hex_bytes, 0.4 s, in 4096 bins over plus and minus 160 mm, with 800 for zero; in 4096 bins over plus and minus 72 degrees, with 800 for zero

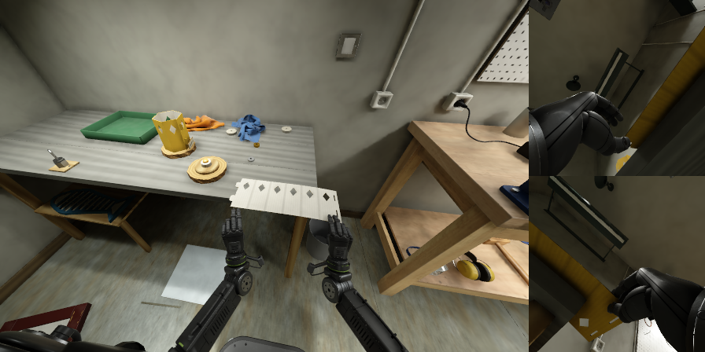R 218 487 331, 10 -12 99, -7 -99 -12, 0, tips 13 35 104, 20 45 105, 5 43 105, -9 36 47, -18 35 43. L -92 488 347, -14 -14 98, -2 99 14, 26, tips 12 -20 104, 20 -59 106, 5 -59 105, -8 -34 56, -18 -33 50. Base. Head 9 42. Camera 1289, 0 67 74, 100 0 0

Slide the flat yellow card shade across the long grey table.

81C7FF8008057C7801F317FE77281D80886E80980687B81480080080080080080081B807832800807800B1680B7F1800800800800800800800800800800800800800800800800800800
